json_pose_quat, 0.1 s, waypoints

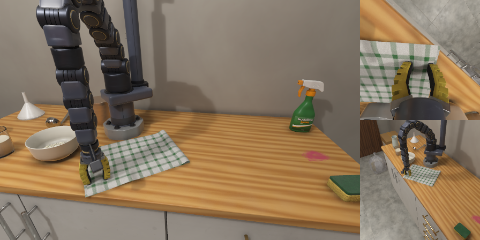R 245 -185 921, -1 -1 -100, -20 -98 1, 32. Camera 713 -247 1297, -71 55 -43, 61 79 0
{"arm": {"position": [0.245, -0.185, 0.921], "rotation": [0.006, 0.995, -0.099, -0.002], "gripper": 0.032}}

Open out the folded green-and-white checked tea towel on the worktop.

{"arm": {"position": [0.245, -0.182, 0.921], "rotation": [0.001, 0.995, -0.099, -0.007], "gripper": 0.023}}
